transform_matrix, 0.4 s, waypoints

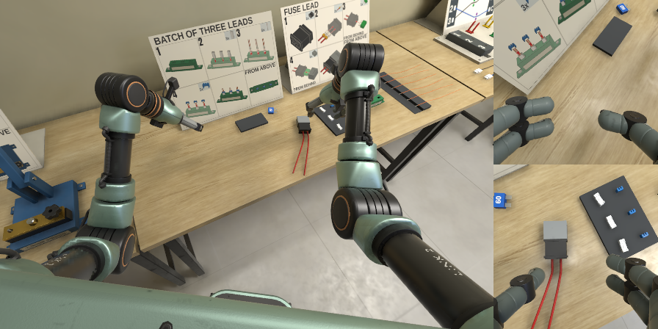R 684 -171 115, 35 3 -94, 15 -99 2, 63, tips 0 -41 145, 12 39 147, -12 40 147. L 581 231 130, 51 -25 -82, -43 -90 1, 40, tips 0 29 130, 12 -28 131, -12 -28 131. Base. Camera 125 9 605, 56 6 -82, 11 -99 0
right matrix: 0.926 0.150 0.348 0.684 0.149 -0.988 0.030 -0.171 0.348 0.024 -0.937 0.115; gripper: 0.063; thumb: 0.000 -0.041 0.145; index: 0.012 0.039 0.147; middle: -0.012 0.040 0.147
left matrix: 0.747 -0.426 0.510 0.581 -0.347 -0.905 -0.248 0.231 0.567 0.009 -0.824 0.130; gripper: 0.040; thumb: 0.000 0.029 0.130; index: 0.012 -0.028 0.131; middle: -0.012 -0.028 0.131
base: 0.000 0.000 0.000

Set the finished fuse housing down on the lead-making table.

right matrix: 0.926 0.149 0.347 0.684 0.148 -0.988 0.030 -0.172 0.348 0.024 -0.937 0.117; gripper: 0.064; index: 0.012 0.040 0.147
left matrix: 0.747 -0.426 0.510 0.581 -0.346 -0.905 -0.249 0.231 0.567 0.009 -0.823 0.130
base: 0.000 0.000 0.001
